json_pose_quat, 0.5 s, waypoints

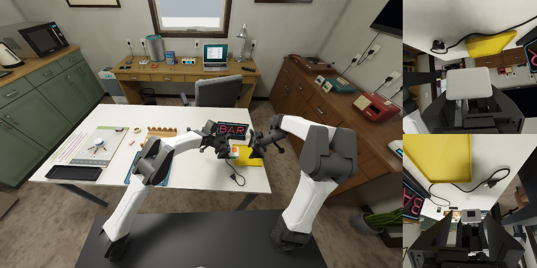R 435 -282 156, 9 68 -72, -98 20 6, 75. L 449 -167 127, -11 -87 -48, 98 -16 7, 60. Camera 32 -3 764, 66 -2 -75, -3 -100 0
{"right": {"position": [0.435, -0.282, 0.156], "rotation": [0.269, -0.579, 0.726, 0.256], "gripper": 0.075}, "left": {"position": [0.449, -0.167, 0.127], "rotation": [0.351, 0.667, 0.543, -0.370], "gripper": 0.060}}

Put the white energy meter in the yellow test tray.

{"right": {"rotation": [0.269, -0.580, 0.725, 0.256]}, "left": {"position": [0.446, -0.198, 0.118], "rotation": [0.345, 0.665, 0.543, -0.379], "gripper": 0.050}}
